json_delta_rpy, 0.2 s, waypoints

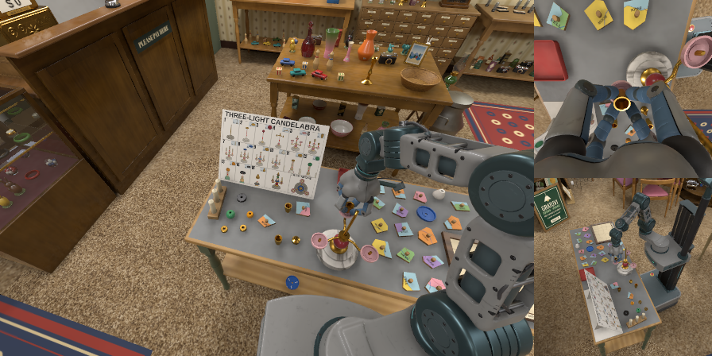R 453 -29 166, 0 0 -100, -61 79 0, 20, tips 0 -23 156, 20 0 157, 0 17 158, -19 0 157. Base. Head 8 50. Camera 16 174 787, 64 9 -77, 14 -99 0

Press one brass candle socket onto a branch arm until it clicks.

{"arm": {"position": {"x": 1.0, "y": 0.1, "z": -2.1}, "rotation": {"roll": 0.0, "pitch": 0.1, "yaw": 0.0}, "grip": 0.04, "thumb": {"thumb_x": 0.0, "thumb_y": 3.0, "thumb_z": -1.0}, "index": {"index_x": -4.0, "index_y": 0.0, "index_z": -2.0}, "middle": {"middle_x": 0.0, "middle_y": -5.0, "middle_z": -2.0}, "ring": {"ring_x": 4.0, "ring_y": 0.0, "ring_z": -2.0}}, "base": {"forward": -0.1, "left": 0.0, "turn_left": 0.0}, "head": {"pan": -0.1, "tilt": 0.0}}
